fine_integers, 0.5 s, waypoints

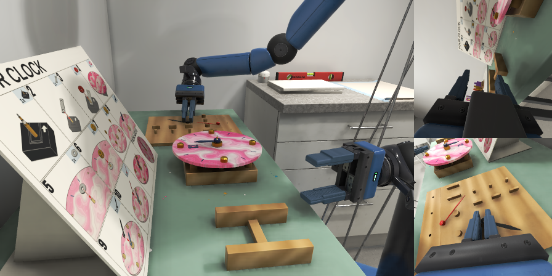R 583 -229 879, 9 79 -60, 99 -12 0, 12. L 368 263 921, 96 28 0, 0 0 -100, 60. Base. Camera 574 682 1157, -6 -93 -36, -100 6 1
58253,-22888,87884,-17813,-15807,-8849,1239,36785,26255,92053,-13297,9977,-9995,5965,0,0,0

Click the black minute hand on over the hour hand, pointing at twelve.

58114,-21877,90584,-17615,-15960,-8743,0,36787,26256,92051,-13297,9977,-9995,5965,17,10,2
